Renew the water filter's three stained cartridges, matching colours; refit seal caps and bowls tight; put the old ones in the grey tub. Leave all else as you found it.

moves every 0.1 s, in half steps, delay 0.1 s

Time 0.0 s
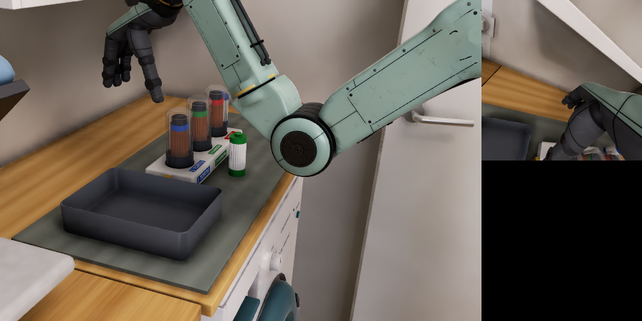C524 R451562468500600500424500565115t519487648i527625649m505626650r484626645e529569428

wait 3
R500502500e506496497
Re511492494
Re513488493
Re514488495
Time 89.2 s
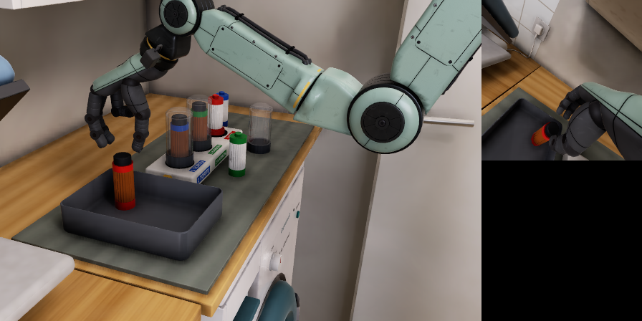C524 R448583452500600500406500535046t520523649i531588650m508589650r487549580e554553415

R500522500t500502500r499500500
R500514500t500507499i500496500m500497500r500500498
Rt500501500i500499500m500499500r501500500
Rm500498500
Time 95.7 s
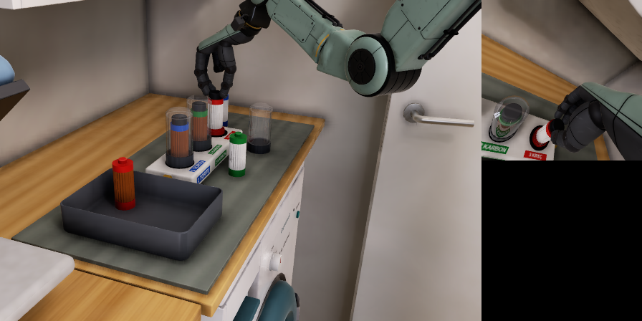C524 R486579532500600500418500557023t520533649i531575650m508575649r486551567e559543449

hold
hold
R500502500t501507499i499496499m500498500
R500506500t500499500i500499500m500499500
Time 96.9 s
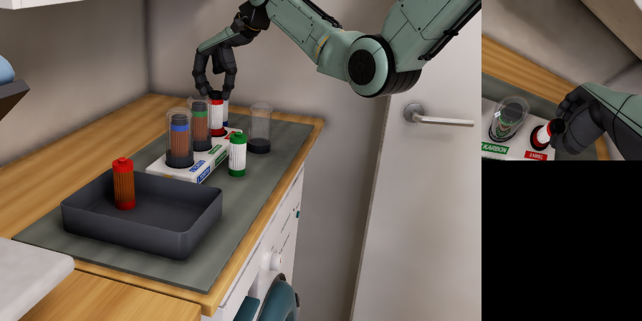C524 R486580532500600500418500557040t520525649i531584650m508584650r486550571e559543449

Rt500491500i500510500m500511500r500499506
Rt500490500i500510500m500510500r500500504
Rt500494500
hold
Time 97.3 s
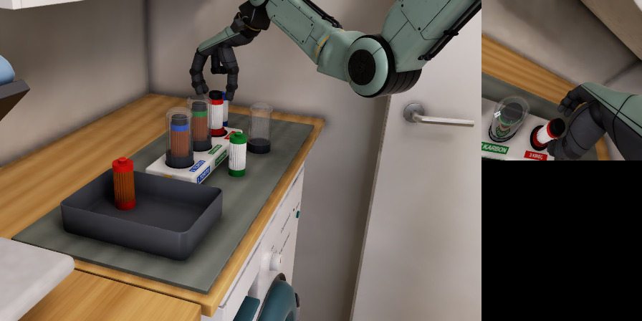C524 R486580532500600500418500557067t520513649i531598650m509598650r487548579e559543449

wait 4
R500498500
hold
R500490500
R501476499
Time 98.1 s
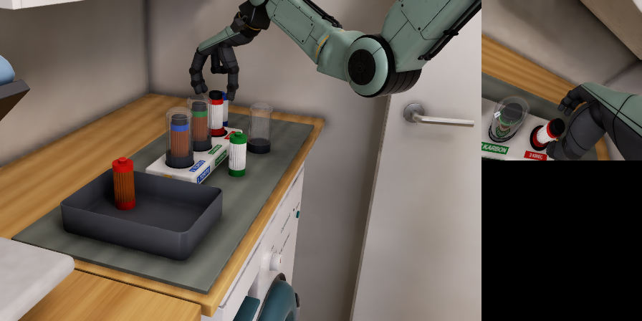C524 R486580532500600500418500557068t520512649i531599650m509599650r487548579e559543449

R513466499500494500500
R533462499500484500500
R554468498500476500500
R571486498499472499500
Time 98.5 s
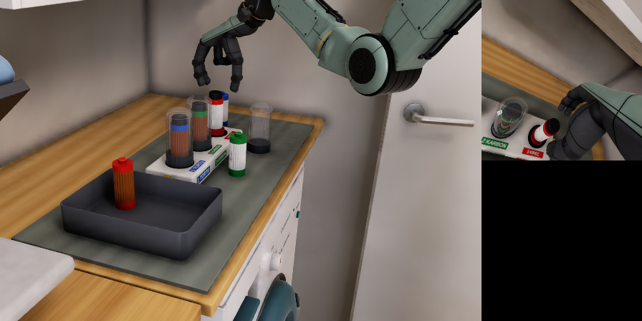C524 R489574532500600501415499552068t520512649i531599650m509599650r487548579e561543450

R579498498497470500500
R582502498497470500500
R572514497499470499500
R554530498499474499500
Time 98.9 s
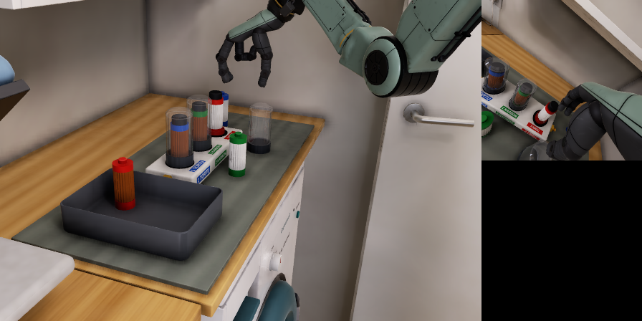C524 R506572531500600501405499533068t520512649i531599650m509599650r487548579e568544452

R534538498499480499500
R516532499499486499500
R503520500500492500500
R501508501500496500500
